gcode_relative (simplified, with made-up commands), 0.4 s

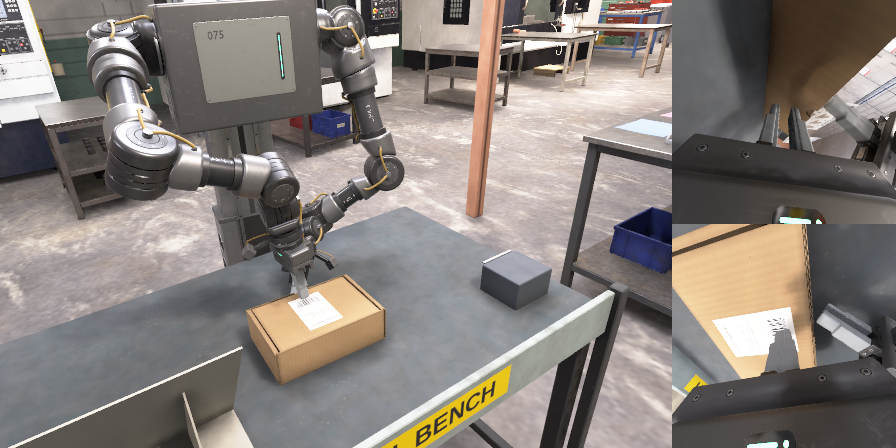R 405 -14 102, 13 12 -98, -99 -10 -14, 0. L 340 -16 48, 80 -49 -34, 42 4 91, 14. Base. Camera 1191 -257 680, -82 35 -45, 41 91 -5

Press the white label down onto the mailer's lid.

T1 G91 G1 X4.3 Y-54.4 Z42.6 A3.2 B2.2 C0.5 S40.0
T2 G91 G1 X-20.1 Y42.0 Z39.3 A-2.0 B3.4 C-2.4 S40.2
